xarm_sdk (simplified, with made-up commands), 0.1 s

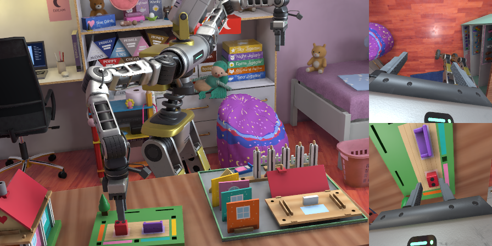R 115 -706 892, 0 -1 -100, 41 -91 1, 42. L 363 420 1151, 0 0 -100, 0 -100 0, 110. Base. Camera 751 -1679 1608, -37 86 -36, 93 37 -6
right.set_servo_cartesian([114.7, -706.0, 892.5, 179.7, 0.2, 24.4])
right.set_gripper_position(328)
left.set_servo_cartesian([362.7, 420.0, 1151.3, -180.0, 0.0, 0.0])
left.set_gripper_position(850)
base.move(0.0, 0.0, 0.0)

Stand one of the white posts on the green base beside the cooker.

right.set_servo_cartesian([136.4, -672.7, 912.2, 179.8, 0.1, 24.4])
right.set_gripper_position(297)
left.set_servo_cartesian([362.8, 420.2, 1151.2, -180.0, 0.0, 0.0])
base.move(-0.3, 0.1, 0.0)
